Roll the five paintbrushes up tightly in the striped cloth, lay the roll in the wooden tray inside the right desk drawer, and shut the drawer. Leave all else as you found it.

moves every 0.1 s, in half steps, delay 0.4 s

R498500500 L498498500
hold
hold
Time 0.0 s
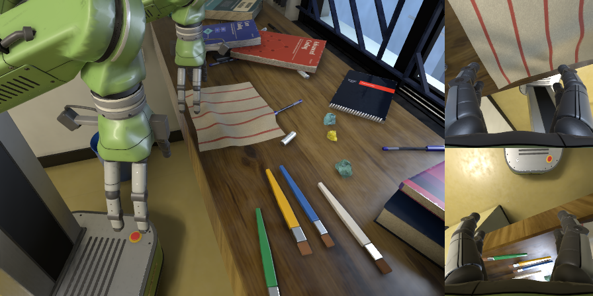C544 R469594322500600500509500600126t518426647i518574647m482574647r482426647e395549310 L482609413500600500491500400126t518574647i518426647m482426647r482574647e407561408

R498498500 L498500500
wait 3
B496499505
B486498517
B472495534
B459492549
B449490561
B444489567
B442488569
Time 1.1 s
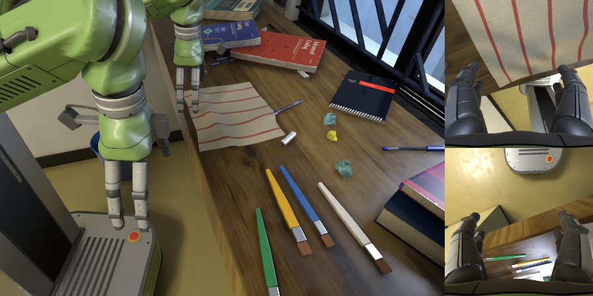C544 R469594324499600500507500600126t518426647i518574647m482574647r482426647e394549310 L480610414499600500493500400126t518574647i518426647m482426647r482574647e403561409

B446488565
B453490558
B464493545
B477496529
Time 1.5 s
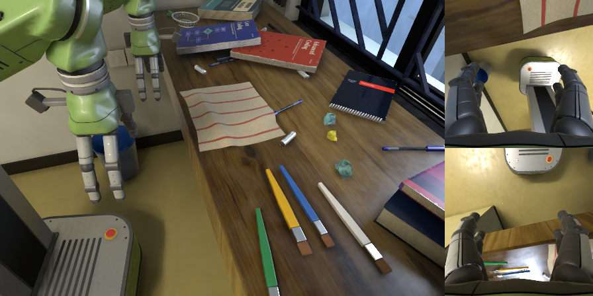C544 R452593337500600500490500599126t518426647i518574647m482574647r482426647e382549310 L447609428500600500510500401126t518574647i518426647m482426647r482574647e374561409

B490498513
hold
hold
hold
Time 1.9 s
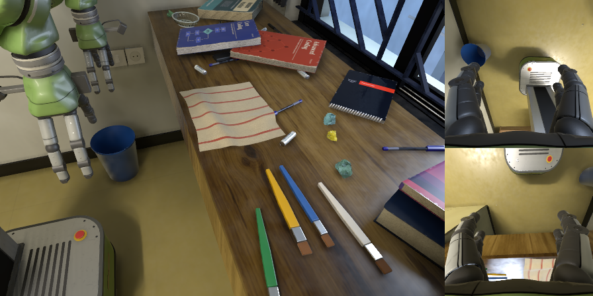C544 R433593346500600500472500596126t518426647i518574647m482574647r482426647e369549308 L412609435501600500528500404126t518574647i518426647m482426647r482574647e343561404

hold
hold
R503502479491496496500 L494496499500512500500t500497500i500503500m500503500r500497500
R520512463481490493500e505506503 L499496502500526500500t500492500i500509500m500509500r500491500
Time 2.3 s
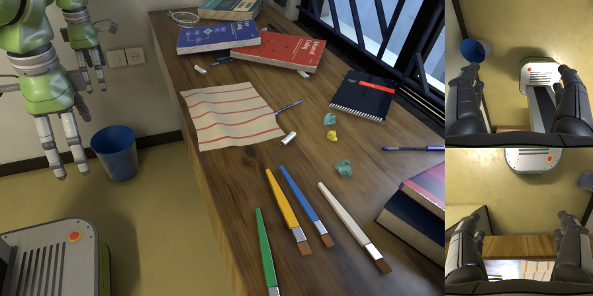C544 R433594347500600500471500596126t518426647i518574647m482574647r482426647e369549308 L411609436500600500529500404126t518574647i518426647m482426647r482574647e343561403

R533522445469484490500e507508503 L500496504500542500500t500488500i500512500m500512500r500488500e504504502
R541526429460480487500 L501496507501554498500t500490500i500511500m500511500r500489500
R544526419454476484500 L498494508501564498500t500492500i500511500m500511500r500489500
R545524417452474485500 L495496506500568500500t500494500i500511500m500511500r500489500
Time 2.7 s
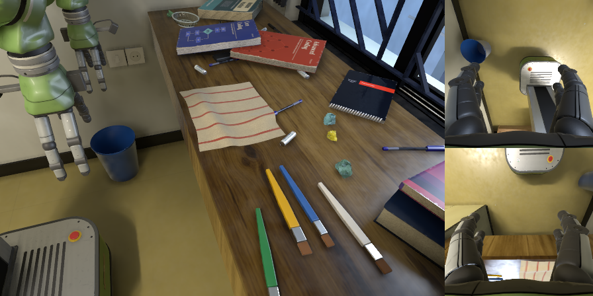C544 R433594346501600498470503595126t518426647i518574647m482574647r482426647e369549308 L410609436500600500526500403126t518573647i518427647m482427647r482573647e342561403

R544514419449474486500 L496494505500570500500t500495500i500511500m500511500r500489500
R541508420447474490500 L497494505500570500500t500494500i500511500m500511500r500489500
R539498425445472493500 L497496505500568500500t500493500i500511500m500511500r500489500
R538492432444472495500 L497496505500568500500t500492500i500511500m500511500r500489500
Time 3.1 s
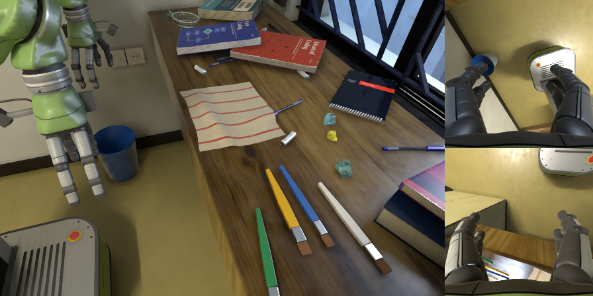C544 R442599331511595472458530586126t518426647i518574647m482574647r482426647e370551308 L411608437501600500489500401103t518560647i518441647m482441647r482559647e343562404

R536486440444472497500 L497496507502570501500t500491500i500512500m500512500r500488500
R532482444444474502500 L497496505500570500500t500491500i500512500m500512500r500488500
R529474454443474503500 L497496505500570500500t500491500i500512500m500512500r500488500
R527472462445474504500 L497496505500570500500t500491500i500505500m500505500r500495500
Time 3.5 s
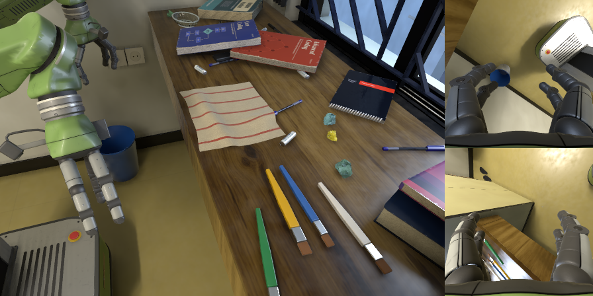C544 R452600312527575440446563555126t518426647i518574647m482574647r482426647e370553309 L410607439501600500437500423079t518551647i518456647m482456647r482544647e344564404

R527470471444476506500 L497494505500568500500t500488500i500506500m500506500r500494500
R527468477443478508500 L497494505500568500500t500488500
R524466487444480510500 L497496505500570500500t500497499i500508498m500508498r500492498e502496501
R521466493444480510500 L497496507502570501500t500488497i500520494m500520494r500480494
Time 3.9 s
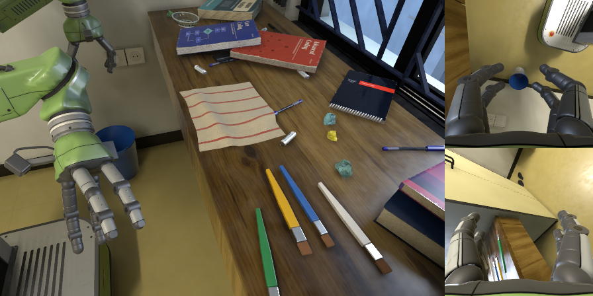C544 R459596301538551423438576520126t518426647i518574647m482574647r482426647e371554309 L410607440500600500409500458057t518541647i518469647m482469647r482531647e344565405

R521466502444480510500e500504500 L495496506502570501500t500497499i500502499m500502499r500498499e500492500
R519470507443482512500e505510503 L496496505500570500500t500490498i500509498m500509498r500491498e500498500
R519470516443484512500e509508504 L496496505500568500500t500502501i500490503m500490503r500510503e500496500
R518472522445486513500 L497496505500568500500
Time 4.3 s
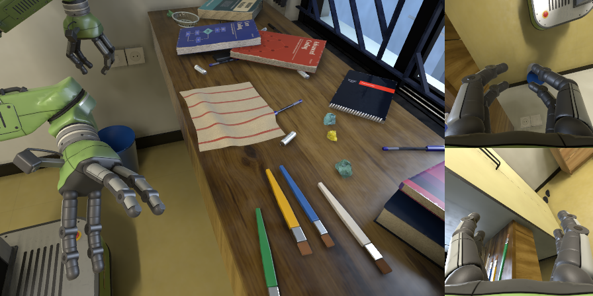C544 R465589296549520415433571478126t518426647i518574647m482574647r482426647e372556310 L410606441500600499400501508038t518529647i518475647m482475647r482525647e345566405

R515474529445486513500 L497494505500570500500
R515480534442488514500 L497494505500570500500
R512484539442488514500 L497496505501570498500
R512486544443488512500 L497496507501570498500
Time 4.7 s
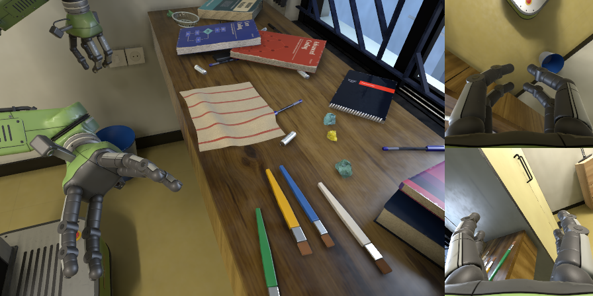C544 R470581298560490420433548444126t518426647i518574647m482574647r482426647e373557310 L409605443500600500417500556021t518521645i518484644m482484644r482516644e345565405

R510492549443490512500 L496496505500568500500
R508496553441492511500 L496494505502568501500
R508502557441492511500 L497494505502570501500
R505506558441492511500 L497496505500570500500
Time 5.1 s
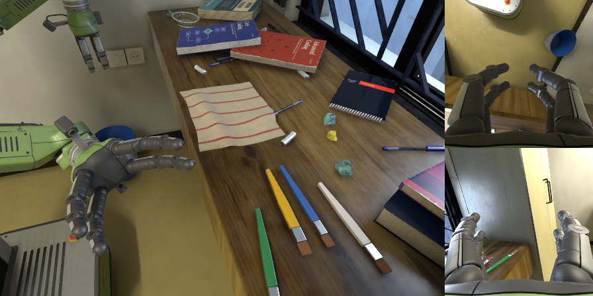C544 R474576307570464438436508424126t518426647i518574647m482574647r482426647e374560311 L409604444501600500462500592034t518525646i518475647m482475647r482525647e346566406

R503512562442492510500 L497496505500570500500
R499518562442492510500 L496496505500568500500
R498524564442492510500 L497494507500568500500
R496530563440492509500 L495496506500570500500
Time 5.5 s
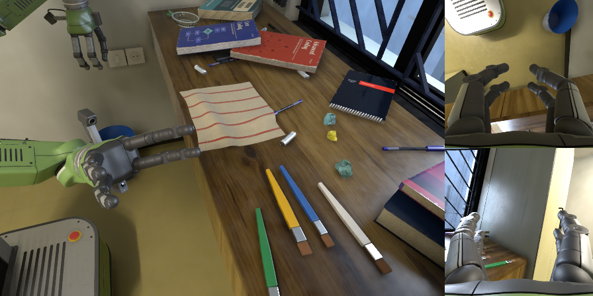C544 R477575318576450458441474424126t518426647i518574647m482574647r482426647e375561312 L409604445500600500505500600034t518525646i518475647m482475647r482525647e347567407

R494536564439494506500 L496496505502570501500
R491540565442494505500 L497496505502568501500
R490540562446494505500 L497496505500564500500
R492536554451494505500 L496496505500558500500
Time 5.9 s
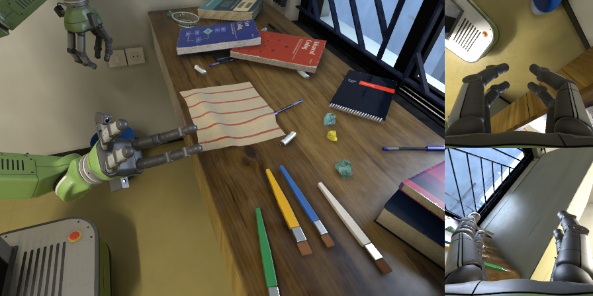C544 R477578332581444486448440440126t518426647i518574647m482574647r482426647e376563312 L408603447500600500554500584034t518525646i518475647m482475647r482525647e348568407

R493526541461494503500 L496496503500544500500
R493518528474496503500 L497496501500530500500
R496508513486498502500
R498502504e505494503 L498498499501504498500
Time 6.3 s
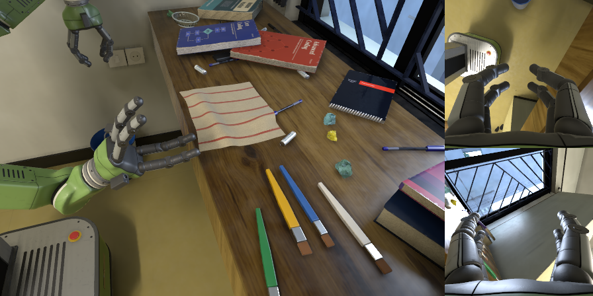C544 R476588349584448515453416473126t518426647i518574647m482574647r482426647e376566312 L408602448500600500590500544034t518525646i518475647m482475647r482525647e348568408

hold
hold
Rt500503499i500507497m500507497r500501499
Rt500506501i500517491m500517491r500508502
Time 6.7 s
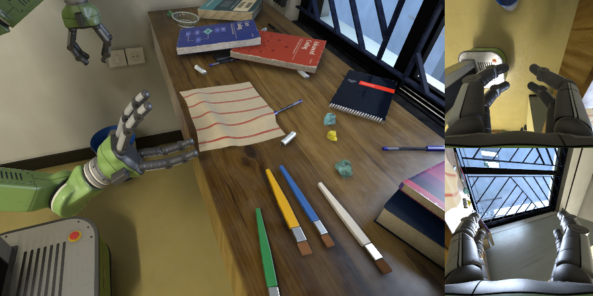C544 R475592354584453525455412486126t518426647i518574647m482574647r482426647e376565312 L408602448500600500597500526034t518525646i518475647m482475647r482525647e348567408

Rt500525507i500517491m500517491r500518505
Rt500528506i500516490m500516490r500518504
Rt500528504i500515489m500515489r500518503
Rt500529501i500512491m500512491r500518502
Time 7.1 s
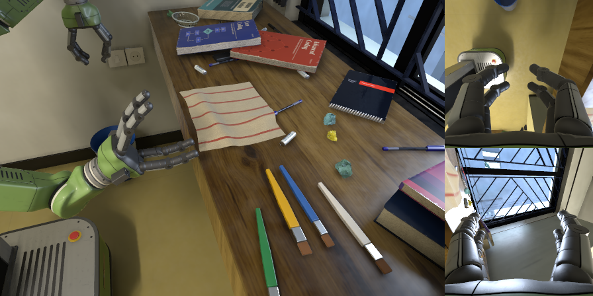C544 R475592354584453526455412487126t518427647i518575646m482575646r482427647e377565312 L408602449501600500597499526034t518525646i518475647m482475647r482525647e348568408

Rt500528499r500518501
Rt500528496i500503497m500503497r500518500
Rt500521495r500518499
Rt500514495r500518498
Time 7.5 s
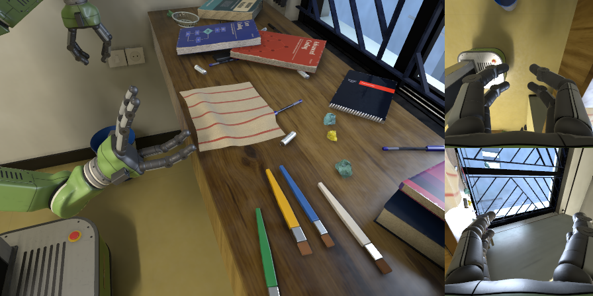C544 R475591354584453526455412487122t518460653i518598633m482598633r482448651e377565312 L408602449501600500597499526034t518525646i518475647m482475647r482525647e348568408

Rt500509496m500501499r500517497
Rt500507496r500517496
Rt500506495r500517495
Rt500507494r500516494
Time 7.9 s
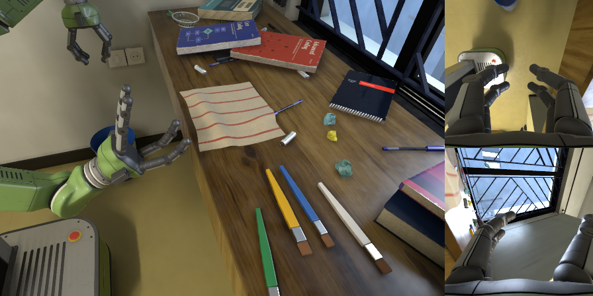C544 R475591354584453526455412487096t518490650i518603629m482603629r482467652e377565312 L408602449501600500597499526034t518525646i518475647m482475647r482525647e348568408

Rt500507493r500514494
Rt500506494r500510494
Rt500503496r500507495
Rr500504495
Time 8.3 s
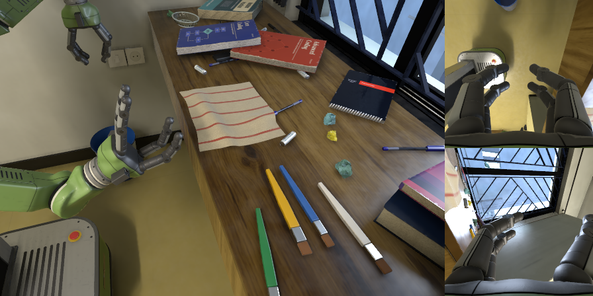C544 R475591354584453526455412487086t518501644i518603628m482604628r482488648e377565312 L408602449501600500597499526034t518525646i518475647m482475647r482525647e348568408

Rr500504495
Rr500503495
Rr500503496 L498502499
R498504499e500506500 L498506499e500504500
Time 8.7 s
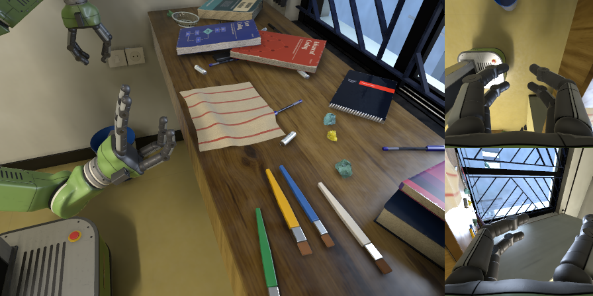C544 R475591354584453526455412486078t518509637i518603628m482604628r482503640e377565312 L408602449501600500597499526034t518525646i518475647m482475647r482525647e348568408

R498514499e500516500 L498514499e502512501
R498522499e500524500 L498522499e502522501
R498528499e500532500 L498530499e502530501
R498536499e502536501 L498536499e500536500
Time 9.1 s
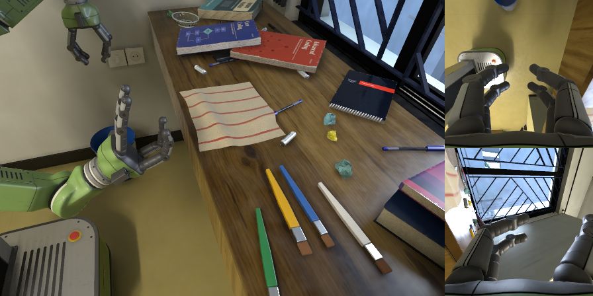C544 R475591354584453526455412487078t518509636i518603628m482604628r482507634e377565312 L408602449501600500597499526034t518525646i518475647m482475647r482525647e348568408

R498544499e504542502 L498544499e500542500
R498550499e505546503 L498550499e500548500
R499550497e504548502 L499550497e500550500
R499546497e500548500 L499546497e502548501
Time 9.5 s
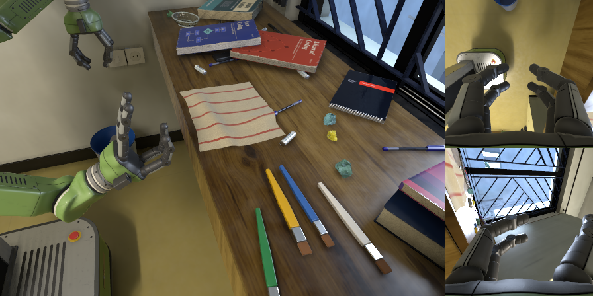C544 R475596354584453526455412486079t518509636i518603628m482604628r482508633e377569312 L408607449501600500597499526034t518525646i518475647m482475647r482525647e348572408

R498544499e500546500 L498544499e502546501
R498546499e502548501 L498546499e502546501
R498544499e500548500 L498544499500500500500e502546501
R498544499e500546500 L498544499e502544501
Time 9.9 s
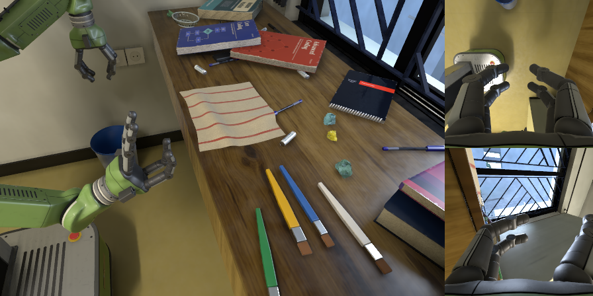C544 R475607354584453526455412487079t518509636i518603628m482604628r482508633e378579313 L408617449501600500597499526034t518525646i518475647m482475647r482525647e348582408

R498544499e502544501 L498544499e502544501
R498544499e502546501 L498544499e500544500
R500542500e500546500 L500542500e502544501
R500542500e500546500 L500542500e502544501
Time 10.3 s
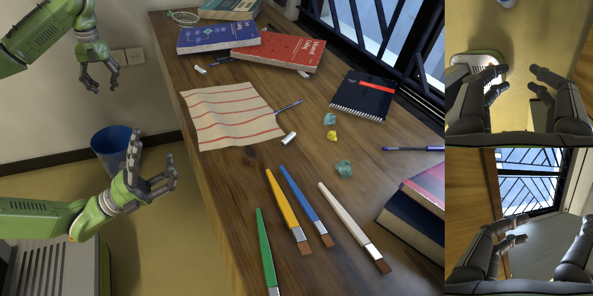C544 R475617354584453526455412486079t518509636i518603628m482604628r482508633e377589313 L408627448501600500597499526034t518525646i518475647m482475647r482525647e348592408

R498544499e500546500 L498544499e500546500
R498546499e502546501 L498546499e500546500
R498542499e500544500 L498542499e500544500
R498538499e498542499 L498538499e502540501
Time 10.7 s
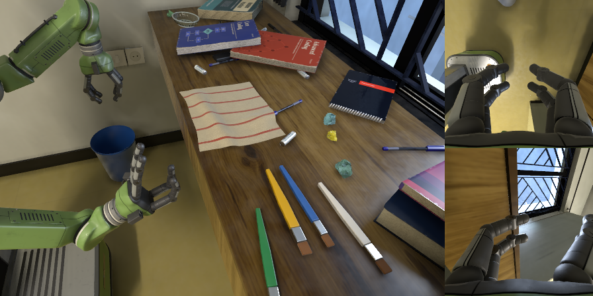C544 R475627354584453526455412486079t518509636i518603628m482604628r482508633e377601313 L408638449501600500597499526034t518525646i518475647m482475647r482525647e348604408

R498540499e500542500 L498540499e500542500
R498542499e500542500 L498542499e500542500
R500540500e502542501 L500542500e502542501
R499542497e502544501 L501542498e500544500
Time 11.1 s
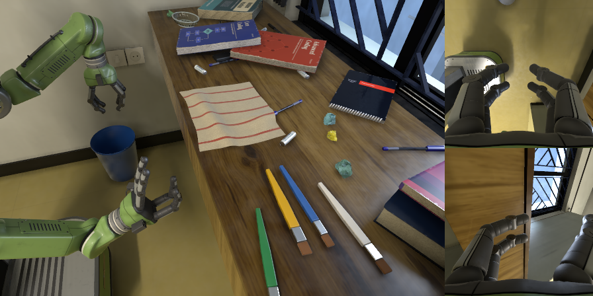C544 R475637354584453526455412486079t518509636i518603628m482604628r482508633e377610313 L408647449501600500597499526034t518525646i518475647m482475647r482525647e348613408

R499542497e500544500 L499542497e500544500
R498542499e500544500 L498540499e500542500
R500540500e500542500 L498540499e500542500
R500542500e502544501 L498542499e500542500
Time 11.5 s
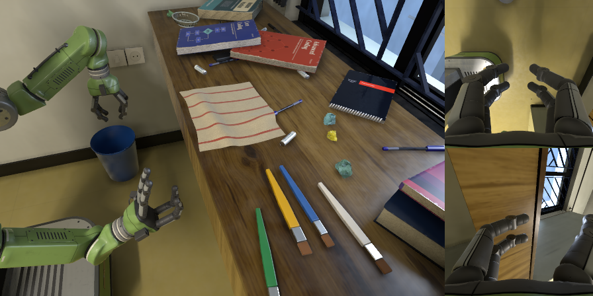C544 R475646354584453526455412486079t518509636i518603628m482604628r482508633e378619313 L408657449500600500597500526034t518525646i518475647m482475647r482525647e348622408

R498542499e500544500 L500542500e500544500
R498540499e498542499 L500540500e502542501
R498538499e500542500 L498540499e500542500
R498538499e500542500 L498540499e500540500
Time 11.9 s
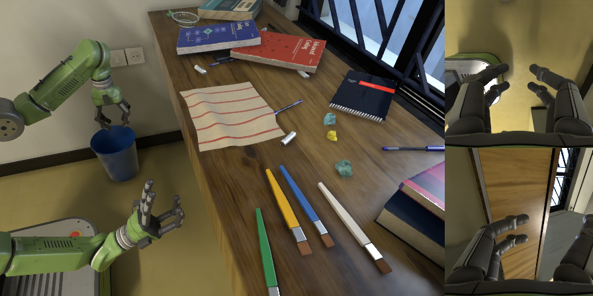C544 R475655354584453526455412486079t518509636i518603628m482604628r482508633e378628313 L407666448501600500597499526034t518525646i518475647m482475647r482525647e348632408

R498540499e500542500 L498538499e500540500
R500536500e500540500 L500534500e502538501
R500528500e496536498 L500530500e502534501
R498520499e495528496 L498522499e501526503
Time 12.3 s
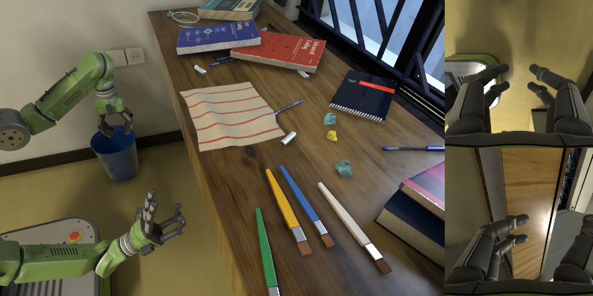C544 R475664354584453526455412486079t518509636i518603628m482604628r482508633e377637313 L407675448501600500597500526034t518525646i518475647m482475647r482525647e348640408

R498514499e497518496 L498512499e502516501
hold
hold
hold
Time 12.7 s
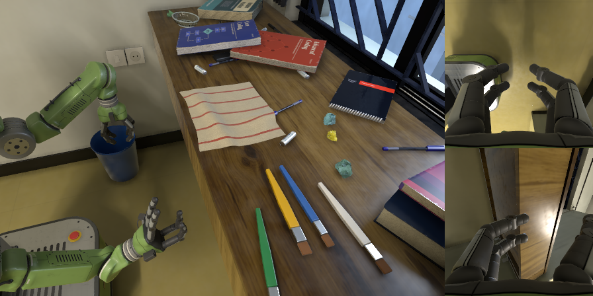C544 R475671354584453526455412486079t518509636i518603628m482604628r482508633e376645312 L408682449501600500597500526034t518525646i518475647m482475647r482525647e348648408

Re502502501 Le500502500
L498500499
R502500501
R522498506
R545496513
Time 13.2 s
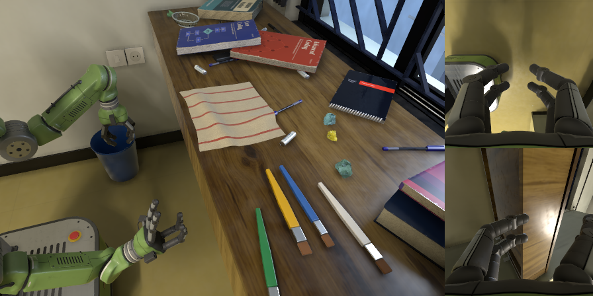C544 R475672354584453526455412486079t518509636i518603628m482604628r482508633e376646312 L408683449500600500597500526034t518525646i518475647m482475647r482525647e348648408

R564492520 L500500500
R572494522
R575492523
R574490522e560500527
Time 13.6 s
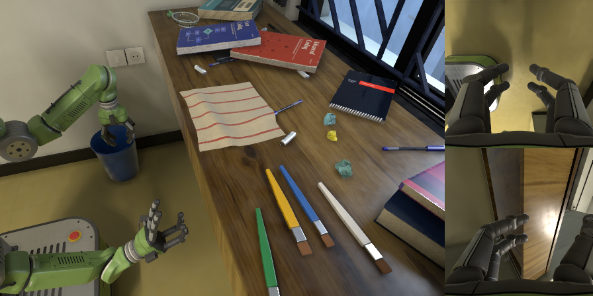C544 R478672355584453526455412486079t518509636i518603628m482604628r482508633e380646314 L407683448501600500597499526034t518525646i518475647m482475647r482525647e348648408

R557478516
R535468510
R513460504
R500460500
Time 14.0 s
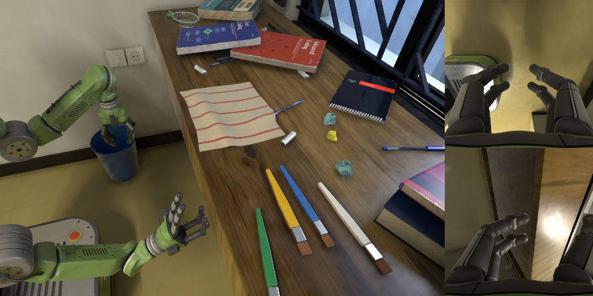C544 R492671359584452526454412486079t518509636i518603628m482604628r482508633e391646319 L408683449501600500597499526034t518525646i518475647m482475647r482525647e348648408

R488466497
R478474494
R469486490
R460494487
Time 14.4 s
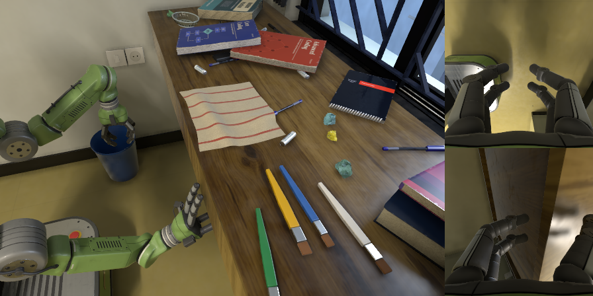C544 R500664362584453526455412487079t518509636i518603628m482604628r482508633e394644320 L407683449501600500597500526034t518525646i518475647m482475647r482525647e348649408

R443500481r500503497
R421504475t500510492r500510492
R401504470t500514490r500513491
R391504467t500518487
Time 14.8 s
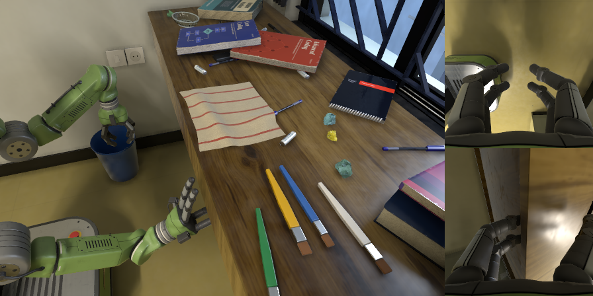C544 R496659361585453526455412487082t518505638i518603628m482604628r482504636e387643317 L408683449500600500597500526034t518525646i518475647m482475647r482525647e348649408

R390504466t500520485r500511492
R392500465t500521482r500510492
R392498465
R391496467
